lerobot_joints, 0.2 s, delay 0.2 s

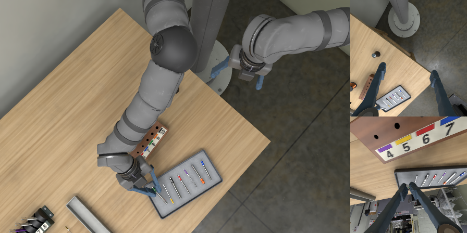R joints 106 -6 139 79 88 66 49, 711 -347 901, 54 31 -78, -50 87 0, 6. L joints 106 14 -91 105 -109 107 -148, 414 -36 1063, 0 0 -100, 43 90 0, 124. Camera 615 -260 1785, -16 3 -99, 17 98 0
{"right_j1.pos": 106.1, "right_j2.pos": -6.1, "right_j3.pos": 138.6, "right_j4.pos": 78.9, "right_j5.pos": 87.6, "right_j6.pos": 66.5, "right_j7.pos": 48.6, "right_grip.pos": 5, "left_j1.pos": 105.7, "left_j2.pos": 13.7, "left_j3.pos": -91.3, "left_j4.pos": 105.1, "left_j5.pos": -108.8, "left_j6.pos": 107.2, "left_j7.pos": -148.5, "left_grip.pos": 100}

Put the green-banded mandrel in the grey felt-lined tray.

{"right_j1.pos": 103.3, "right_j2.pos": -6.4, "right_j3.pos": 136.8, "right_j4.pos": 80.7, "right_j5.pos": 95.3, "right_j6.pos": 71.7, "right_j7.pos": 40.4, "right_grip.pos": 0, "left_j1.pos": 105.7, "left_j2.pos": 13.7, "left_j3.pos": -91.3, "left_j4.pos": 105.0, "left_j5.pos": -108.8, "left_j6.pos": 107.2, "left_j7.pos": -148.5, "left_grip.pos": 100}
